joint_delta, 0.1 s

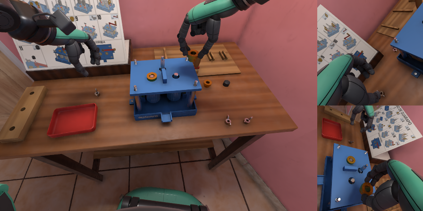R joints 122 46 -104 104 117 -51 -16, 490 -45 1039, 1 4 -100, 36 93 4, 24, tips 15 27 124, 24 66 125, 6 66 125, -10 42 56, -22 42 51. L joints 111 83 -94 130 73 -66 41, 461 258 991, -1 0 -100, -99 17 0, 39, tips 15 -19 125, 24 -74 125, 6 -74 126, -10 -40 66, -21 -39 60. Torso joints 225. Base. Head 6 46. Camera 142 9 1264, 58 8 -81, 11 -99 -2

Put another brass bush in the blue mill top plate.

R465404557402555449410486t501517496i499492498m500492497r500500500l501499501 L500500500500501500500501t500500500m500500500r500500500l500500500 B500500500
